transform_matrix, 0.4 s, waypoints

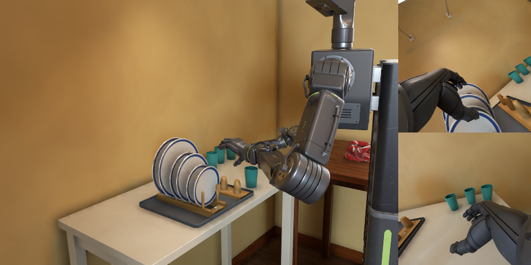R 402 -355 887, 48 66 -58, 81 -59 0, 62, tips 12 3 105, 18 77 106, 4 77 106, -11 76 102, -23 76 91. L 395 63 1008, 61 -44 -66, -58 33 -75, 59, tips 13 -4 105, 18 -76 106, 4 -75 105, -11 -76 102, -23 -78 91. Base. Camera 12 1254 1386, 38 -90 -23, -92 -38 -3
right matrix: 0.340 0.807 0.482 0.402 0.465 -0.590 0.660 -0.355 0.817 -0.001 -0.576 0.887; gripper: 0.062; thumb: 0.012 0.003 0.105; index: 0.018 0.077 0.106; middle: 0.004 0.077 0.106; ring: -0.011 0.076 0.102; little: -0.023 0.076 0.091
left matrix: -0.544 -0.580 0.606 0.395 -0.837 0.329 -0.437 0.063 0.055 -0.745 -0.665 1.008; gripper: 0.059; thumb: 0.013 -0.004 0.105; index: 0.018 -0.076 0.106; middle: 0.004 -0.075 0.105; ring: -0.011 -0.076 0.102; little: -0.023 -0.078 0.091
base: 0.000 0.000 0.000

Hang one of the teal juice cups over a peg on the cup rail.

right matrix: 0.089 0.987 0.133 0.379 0.564 -0.160 0.810 -0.228 0.821 0.003 -0.571 0.892; gripper: 0.076; thumb: 0.012 -0.005 0.105; index: 0.018 0.083 0.105; middle: 0.004 0.083 0.105; ring: -0.011 0.084 0.102; little: -0.024 0.084 0.088
left matrix: -0.767 -0.263 0.586 0.406 -0.622 0.081 -0.779 -0.047 0.158 -0.961 -0.226 1.113; gripper: 0.070; thumb: 0.013 0.001 0.105; index: 0.018 -0.080 0.105; middle: 0.004 -0.080 0.105; ring: -0.011 -0.081 0.102; little: -0.023 -0.081 0.089
